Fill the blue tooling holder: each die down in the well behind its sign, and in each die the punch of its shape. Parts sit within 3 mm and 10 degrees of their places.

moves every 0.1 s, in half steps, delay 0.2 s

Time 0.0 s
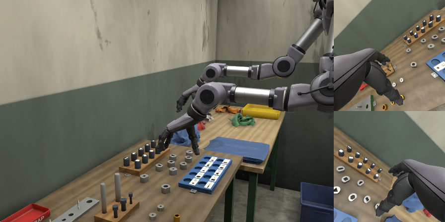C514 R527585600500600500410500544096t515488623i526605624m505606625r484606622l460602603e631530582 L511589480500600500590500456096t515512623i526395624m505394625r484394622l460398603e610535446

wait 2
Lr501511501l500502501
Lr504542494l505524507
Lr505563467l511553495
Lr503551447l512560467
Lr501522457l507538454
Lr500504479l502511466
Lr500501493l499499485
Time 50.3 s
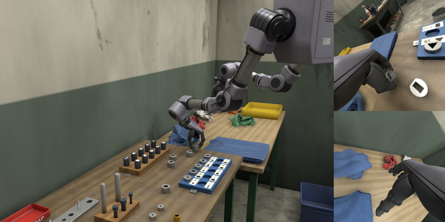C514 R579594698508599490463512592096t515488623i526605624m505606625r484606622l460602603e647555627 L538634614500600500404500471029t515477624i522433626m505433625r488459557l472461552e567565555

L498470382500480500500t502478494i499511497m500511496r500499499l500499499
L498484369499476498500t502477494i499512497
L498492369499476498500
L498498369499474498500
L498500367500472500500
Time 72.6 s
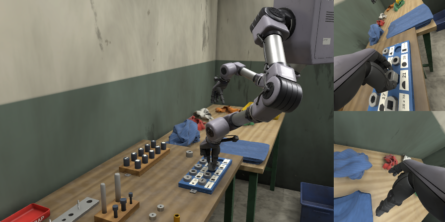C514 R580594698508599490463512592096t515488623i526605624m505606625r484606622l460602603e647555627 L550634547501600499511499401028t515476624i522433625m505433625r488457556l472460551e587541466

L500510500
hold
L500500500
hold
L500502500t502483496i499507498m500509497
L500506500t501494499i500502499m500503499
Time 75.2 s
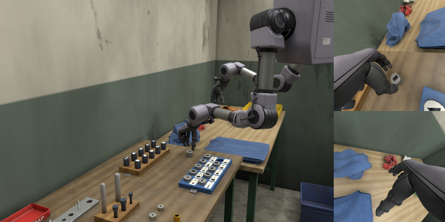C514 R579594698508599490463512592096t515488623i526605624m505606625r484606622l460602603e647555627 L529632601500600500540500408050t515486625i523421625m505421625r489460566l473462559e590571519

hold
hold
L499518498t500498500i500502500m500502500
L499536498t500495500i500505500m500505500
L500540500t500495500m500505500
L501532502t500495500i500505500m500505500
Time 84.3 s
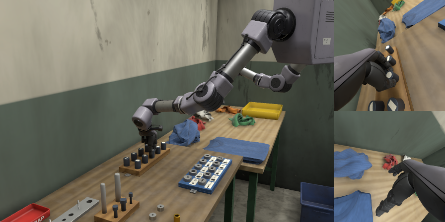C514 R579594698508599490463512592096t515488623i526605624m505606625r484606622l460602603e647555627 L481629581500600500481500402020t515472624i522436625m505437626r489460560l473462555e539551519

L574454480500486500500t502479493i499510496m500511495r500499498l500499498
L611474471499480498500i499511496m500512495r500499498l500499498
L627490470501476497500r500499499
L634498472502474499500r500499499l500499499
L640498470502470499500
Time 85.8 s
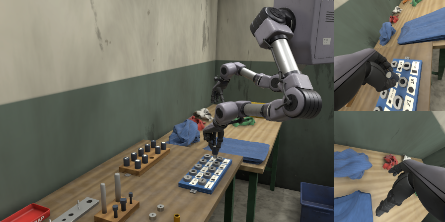C514 R580594698508599490463512592096t515488623i526605624m505606625r484606622l460602603e647555627 L556620562500600500532500405020t515472624i522436625m505437626r488457556l472460551e609549476

hold
hold
L502506499499500503500
L502512499499500504500
L503518501
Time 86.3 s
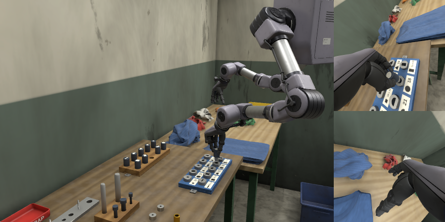C514 R579594698508599490463512592096t515488623i526605624m505606625r484606622l460602603e647555627 L556622562500600500533500405020t515472624i522436625m505437626r488457556l472460551e610550477

L500516500
L500512500
L500504500
hold
hold
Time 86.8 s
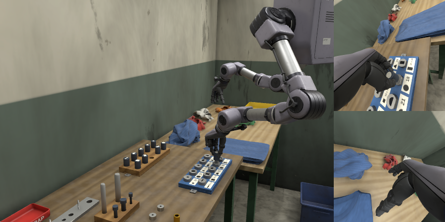C514 R579594698508599490463512592096t515488623i526605624m505606625r484606622l460602603e647555627 L557626562498600500533501405020t515472624i522436625m505437626r488457556l472460551e611551479

L500514500t501489497i500505499m500506498
L500526500t499500500i500501500m500501500
L500520500t500501500i500499500m500499500
L500502500
L499488498t501500500i500499500m500499500
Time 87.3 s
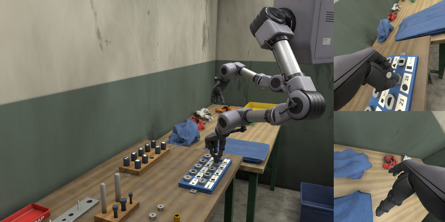C514 R579594698508599490463512592096t515488623i526605624m505606625r484606622l460602603e647555627 L557629562498600500533501405022t514473625i522435625m505436626r488457556l472460551e611552480

L500476500i500499500m500499500
L492454503t500504500i500495500m500495500
L478440510498498501500t500508499i501491500m500491499r500502505l500501504
L442456527500496500500i501491500m500490499r500503506
L408480545500492500500t500504500i500495500m500494500r500503507l500501504
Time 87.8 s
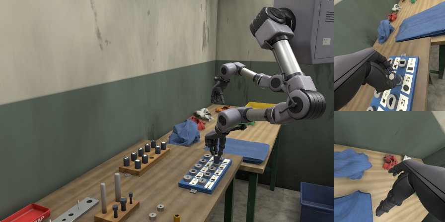C514 R580594698508599490463512592096t515488623i526605624m505606625r484606622l460602603e647555627 L556623562498600500533501405029t515476625i522432625m505433626r488457556l472460551e609550477

L388494555500490500500r500501506l500501504
L386498555500490500500l500501504
L387500553499490498500
L384500556500488500500l500501502
L386498555502488499500
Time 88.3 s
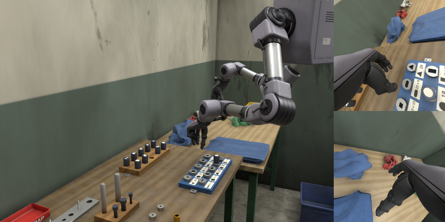C514 R580594698508599490463512592096t515488623i526605624m505606625r484606622l460602603e647555627 L531619574499600499540500408042t515482624i523425625m505425626r489460565l473462558e581558486

L388500555502488499500
L387500553500488500500
L390500554500490500500
L405504549500492500500
L424512537501494502500
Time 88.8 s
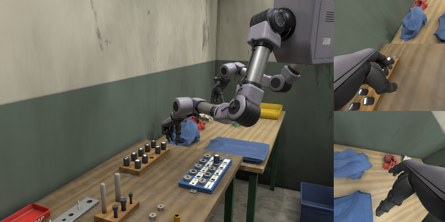C514 R579594698508599490463512592096t515488623i526605624m505606625r484606622l460602603e647555627 L502619588500600500549500413042t515482624i523425625m505425626r489460565l473463559e562562507

L455522522
L480524509
L496518501
hold
hold
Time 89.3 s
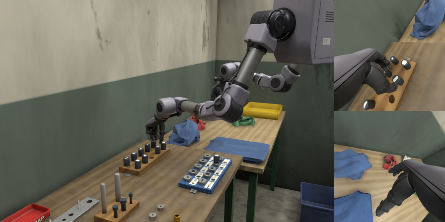C514 R579594698508599490463512592096t515488623i526605624m505606625r484606622l460602603e647555627 L488622595500600500552500414042t515482624i523425625m505425626r489460565l473463559e557563518

hold
hold
hold
L500520500t500496500i500503500m500504500
L500540500t500495500i500505500m500506500
L502546499t500495500
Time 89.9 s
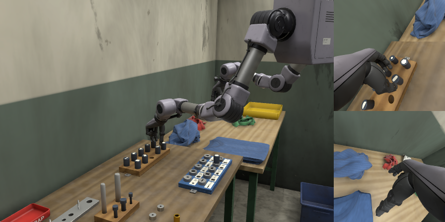C514 R579594698508599490463512592096t515488623i526605624m505606625r484606622l460602603e647555627 L488625595500600500552500414038t515480624i523426625m505427626r489460565l473463559e558563519

L500538500t500495500i500505500m500506500
L498520501t500496500i500504500m500506500
L500506500t500496500i500505500m500506500
Lt501500500i500505500m500506500
Lt500501500i500505500m500503500
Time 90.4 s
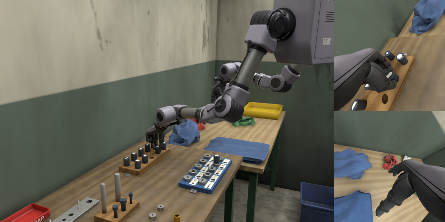C514 R579594698508599490463512592096t515488623i526605624m505606625r484606622l460602603e647555627 L488632595500600500552500414025t515474625i522433625m505435626r489460565l473463559e559564522

Li500502500m500500499
Lt500489498i500502499m500504498l500500499
Lt501481495i500505498m500507497r500500497l500500498
Lm500508497l500500497
Li499507498m500509497r500500497
Lr500500497l500500498
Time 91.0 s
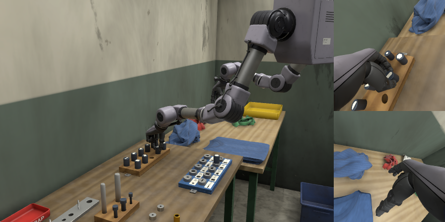C514 R579594698508599490463512592096t515488623i526605624m505606625r484606622l460602603e647555627 L488632595500600500552500414021t515472624i522436625m505437625r489460563l473463558e559564522

L498498501l500500498
L498490501r500500497l500500498
L500476500t502484496m500509496r500499497l500500498
L500460500t502482495i499508498m500510496l500499498
L504448499499498498500r500499498l500499498
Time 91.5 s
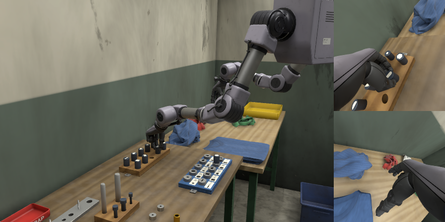C514 R579594698508599490463512592096t515488623i526605624m505606625r484606622l460602603e647555627 L488631595500600500552500414021t515472624i522436625m505437626r489460560l473463555e559564521

L531444485499494498500t501481494i499509497m500511495r500499498l500499498
L565452468500490500500t502479494i499510497m500512495
L595474451500486500500r500499499l500499499
L610490446500482500500t502479493r500499499
L616498444500480500500l500499499
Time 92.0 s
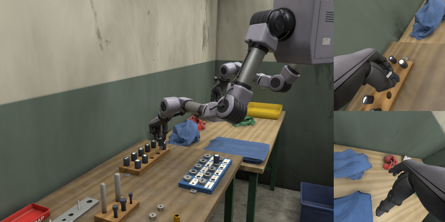C514 R579594698508599490463512592096t515488623i526605624m505606625r484606622l460602603e647555627 L497619591500600500556500417020t515472624i522436625m505438625r488458556l473462552e565563507

L619500445499478498500
L620500443499478498500
L612502445500482500500
L603504451500484500500
L585508459499488498500
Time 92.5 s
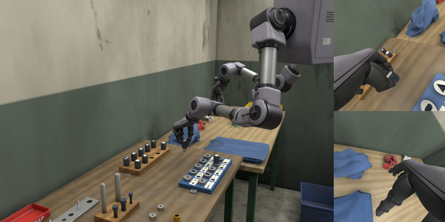C514 R579594698508599490463512592096t515488623i526605624m505606625r484606622l460602603e647555627 L526618576500600500571500429020t515472624i522436625m505438625r488457556l472460551e595562493

L553516475
L521524488500498500500
L504518499
hold
L500500500
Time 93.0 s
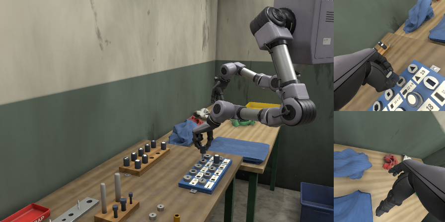C514 R579594698508599490463512592096t515488623i526605624m505606625r484606622l460602603e647555627 L542622569500600500576500435020t515472624i522436625m505438625r488457556l472460551e611559491

hold
hold
hold
L500506500503508501500
L502512499503514503500
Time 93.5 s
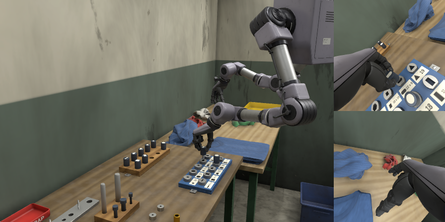C514 R579594698508599490463512592096t515488623i526605624m505606625r484606622l460602603e647555627 L542622569500600500576500434020t515472624i522436625m505438625r488457556l472460551e611559491

L501518497
L502516499501504502500
L501510502
hold
L500500500
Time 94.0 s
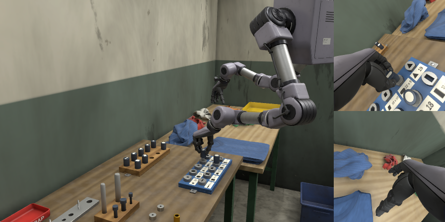C514 R579594698508599490463512592096t515488623i526605624m505606625r484606622l460602603e647555627 L542626568498600501571502430020t515472624i522436625m505438625r488457556l472460551e611559490

hold
L500502500t501485496i499507498m500509496l500499500
L498514501t500495499i500503499m500503499
L498524501t500501500i500499500m500499500l500501500
L500518500l500501500
L500504500i500499500m500499500
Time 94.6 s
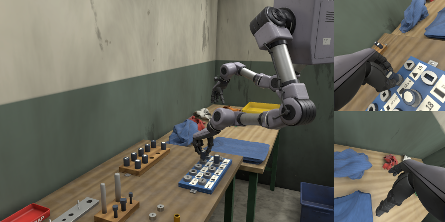C514 R579594698508599490463512592096t515488623i526605624m505606625r484606622l460602603e647555627 L542629569498600501571502430023t515474624i522435625m505437626r488457556l472460551e610559491

L502488499t500500499i500499500m500499500
L500476500t500502500i500497500m500497500
L493454505t500507500i501493500m500491499r500501503l500501502
L480440516500496500500t500509500i501491500m500488499r500502506l500501504
L448454540499488498500t500506500i501494500m500492500r500502508l500501506
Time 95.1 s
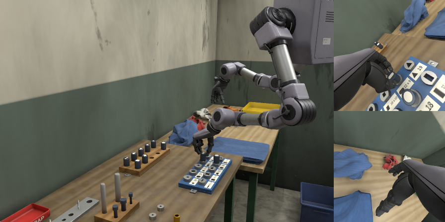C514 R579594698508599490463512592096t515488623i526605624m505606625r484606622l460602603e647555627 L541623569498600501571503430033t515478624i523429625m505430625r488458557l473461552e610559490

L418480563499480498500t500502500l500501505
L400494578499476498500r500500504l500501504
L398498578500472500500l500500503
L396500579500468500500r500500502
L400500578500468500500
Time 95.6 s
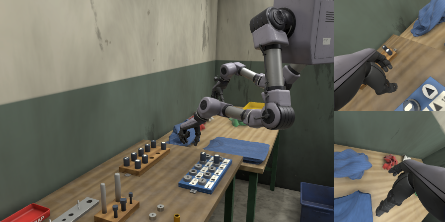C514 R579594698508599490463512592096t515488623i526605624m505606625r484606622l460602603e647555627 L519618586499600501584501445042t515482624i523425625m505424625r489459565l473462559e594568507

L401500580498468501500
L399500580498468501500
L401500580500470500500
L403500575500472500500
L413506567498476501500
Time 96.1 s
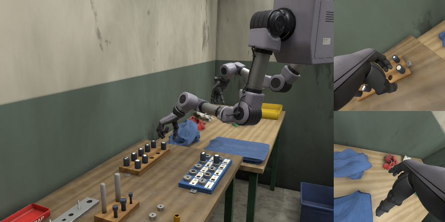C514 R579594698508599490463512592096t515488623i526605624m505606625r484606622l460602603e647555627 L496618604500600501595500468042t515482624i523425625m505424625r489460566l473462559e575570536

L430512554498484501500
L461522533500490500500
L481526513
L497520503
L500510500
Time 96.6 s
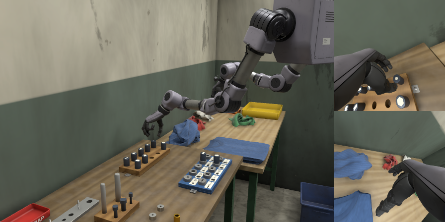C514 R579594698508599490463512592096t515488623i526605624m505606625r484606622l460602603e647555627 L481622616501600500598499481042t515482624i523425625m505424625r489460566l473462559e564564555

hold
hold
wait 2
L500520500t500497500i500503500m500504500
L500538500t500495500i500505500m500505500
L502544499m500505500
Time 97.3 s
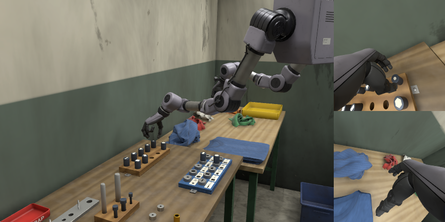C514 R579594698508599490463512592096t515488623i526605624m505606625r484606622l460602603e647555627 L481623616500600500598500481042t515482624i523425625m505425625r489460566l473462559e563564555

L500534500t500496500i500505500m500505500
L500520500t500496500i500505500m500505500
L500508500i500505500m500505500
Lt500496500i500505500m500506500
Lt500496500i500505500m500506500
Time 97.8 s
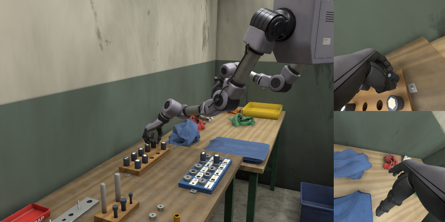C514 R579594698508599490463512592096t515488623i526605624m505606625r484606622l460602603e647555627 L481632616500600500598500481027t515475624i522433625m505433626r489460566l473462559e563563557

Lt500501500i500505500m500506500
Lt501495499i500502499m500502499
Lt501486496i500505498m500505497r500500498l500500498
Lt502477493i499508497m500507495r500500497
Lt502478493i499509497m500509496l500500497
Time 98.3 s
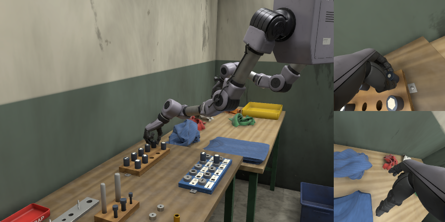C514 R579594698508599490463512592096t515488623i526605624m505606625r484606622l460602603e647555627 L481631616500600500598500481022t515475624i522437625m505438626r489460566l473462559e563563557

Lt502479494i499511497m500510496r500500497
Lr500500497l500500498
Ll500500498
L500496500r500500497l500500498
L500488500
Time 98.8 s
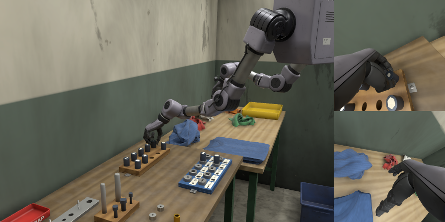C514 R579594698508599490463512592096t515488623i526605624m505606625r484606622l460602603e647555627 L481632616500600500598500481020t515472624i522437625m505438625r489460561l473462555e563563557

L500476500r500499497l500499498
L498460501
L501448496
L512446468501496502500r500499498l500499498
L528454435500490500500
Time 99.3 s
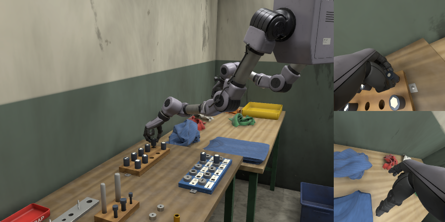C514 R579594698508599490463512592096t515488623i526605624m505606625r484606622l460602603e647555627 L481626616500600500598500481020t514472624i522436626m505438625r488459557l473461553e564564555

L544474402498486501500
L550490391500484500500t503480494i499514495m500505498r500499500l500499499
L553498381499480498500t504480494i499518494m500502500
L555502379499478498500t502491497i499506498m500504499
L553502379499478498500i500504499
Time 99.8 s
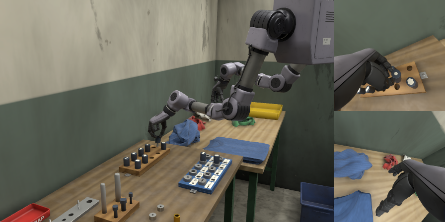C514 R579594698508599490463512592096t515488623i526605624m505606625r484606622l460602603e647555627 L490618596499600500600501491000t516456620i521446623m505446622r488457556l472460551e573570531

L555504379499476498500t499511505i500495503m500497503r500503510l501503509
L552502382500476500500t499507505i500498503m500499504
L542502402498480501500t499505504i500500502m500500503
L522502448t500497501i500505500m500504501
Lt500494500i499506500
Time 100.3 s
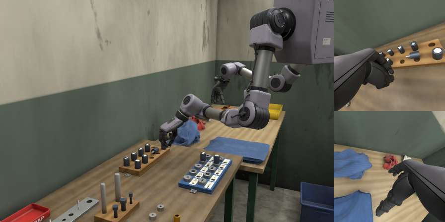C514 R579594698508599490463512592096t515488623i526605624m505606625r484606622l460602603e647555627 L504618565500600501599500512003t515463624i521443626m505446625r489460565l473463558e581565502

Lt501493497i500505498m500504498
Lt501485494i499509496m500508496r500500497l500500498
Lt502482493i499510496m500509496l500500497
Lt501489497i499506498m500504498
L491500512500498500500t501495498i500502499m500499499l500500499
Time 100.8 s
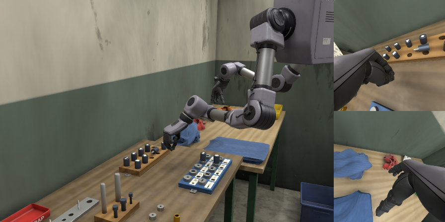C514 R579594698508599490463512592096t515488623i526605624m505606625r484606622l460602603e647555627 L505618561500600500599500514000t515457623i521448625m505451624r489460564l473463558e581565500

L480500526500496500500t500510501i501490501m500487501r500500501l500500501
L461498552500490500500t500523501i502483501m500480501r500500503l500500503
L444500571500486500500t500525501i502481501m500477501
L431500588500482500500t500517500i501485499
L427500594500478500500
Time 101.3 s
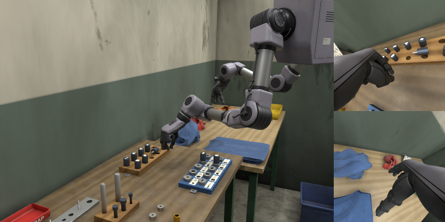C514 R579594698508599490463512592096t515488623i526605624m505606625r484606622l460602603e647555627 L500618568500600500598500519019t515470625i522436626m505436626r489460565l473463559e577568513

L428500596500476500500
L426502596500476500500
L433504585501480502500
L443508573501484502500
L464518547500490500500
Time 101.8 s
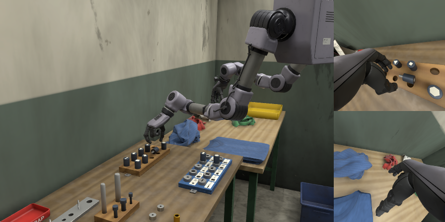C514 R579594698508599490463512592096t515488623i526605624m505606625r484606622l460602603e647555627 L481619592501600500593499538042t515482624i523425625m505425626r489460566l473463560e563565548

L480524526
L494522506
L498510501
hold
hold
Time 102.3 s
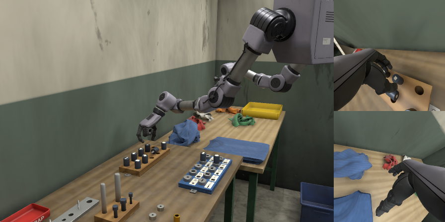C514 R579594698508599490463512592096t515488623i526605624m505606625r484606622l460602603e647555627 L474623601501600500590499543042t515482624i523425625m505425626r489460566l473463560e558560559

L500520500t500498500m500501500
L500538500t500495500i500504500m500505500
L500544500t500494500i500505500
L500536500501498502500t500495500m500506500
L500522500t500496500i500505500m500506500
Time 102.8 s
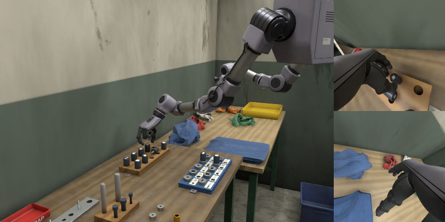C514 R579594698508599490463512592096t515488623i526605624m505606625r484606622l460602603e647555627 L474628601501600500590500543037t515479624i523427625m505428626r489460566l473463560e557559561

Lt500496500i500505500m500506500
Lt500496500i500505500m500506500
Lt500501500i500505500m500506500
Lt500501500i500505500m500501500
Li500505500m500500499
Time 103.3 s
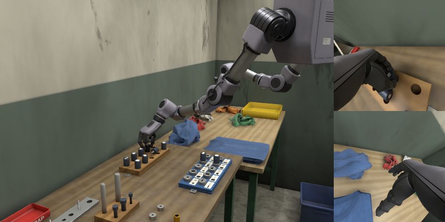C514 R579594698508599490463512592096t515488623i526605624m505606625r484606622l460602603e647555627 L474632602500600500590500544024t515474625i522434625m505436626r489460566l473463560e557558563

Lt500497500i500501500m500502499
Lt501489498i500503499m500506498r500500499l500500499
Lt501482496i500506498m500509497r500500497l500500497
Lt501482495i499507497
L500498500t501484496r500500497l500500497
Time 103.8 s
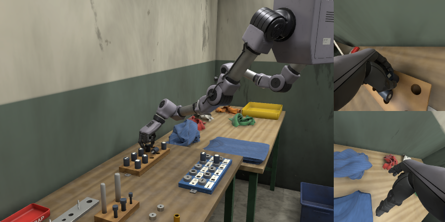C514 R579594698508599490463512592096t515488623i526605624m505606625r484606622l460602603e647555627 L474632602500600500590500544022t515474625i522437625m505438625r489460565l473463559e557558562

L500488500m500508497r500500497l500500498
L500476500l500500498
L498460501r500500497l500500498
L501446497500502500500
L513434489500506500500t502483495i499507498m500510496r500499497l500499498
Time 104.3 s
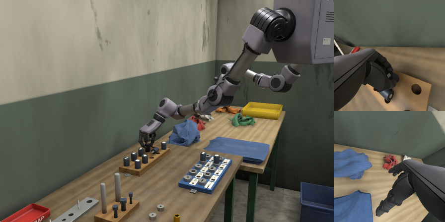C514 R579594698508599490463512592096t515488623i526605624m505606625r484606622l460602603e647555627 L474629602500600500590500544021t515474625i522437625m505438625r489460561l473463555e558559561

L531434474500514500500t502481494i499509498l500499498
L560456453497528499500t502479493i499510497m500511495r500499498
L585480434497542499500m500512495r500499499l500499499
L600498424499552498500r500499499l500499499
L602502422502556499500r500499499
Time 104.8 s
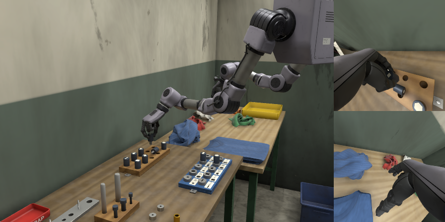C514 R579594698508599490463512592096t515488623i526605624m505606625r484606622l460602603e647555627 L485615593500600499596501526020t515473624i522437625m505438625r488459557l473461552e567568541

L600500422502560499500
L599500425500562500500
L602500423500564500500
L600500424501562497500
L597502425501558497500
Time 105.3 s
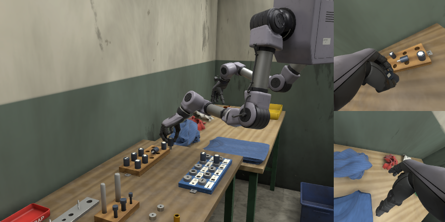C514 R579594698508599490463512592096t515488623i526605624m505606625r484606622l460602603e647555627 L509615575499600499598501479020t515473624i522437625m505438625r488458556l472461551e585566501

L594506429502552499500
L580516440502542499500
L564526452501532497500
L535532473499518498500
L513530489
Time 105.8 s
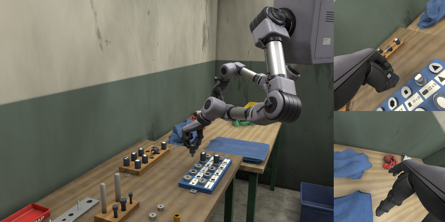C514 R580594698508599490463512592096t515488623i526605624m505606625r484606622l460602603e647555627 L532617557499600500579500438020t515473624i522438625m505438626r488458556l472461551e594549474

L502520499
L498506501502500499500
hold
hold
L500506500499502503500
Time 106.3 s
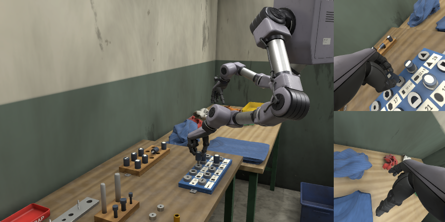C514 R579594698508599490463512592096t515488623i526605624m505606625r484606622l460602603e647555627 L535622555500600500576500435020t515473624i522438625m505438626r488458556l472461551e596549474

L501512502499504503500
L501518502
L500518500
L500512500
hold
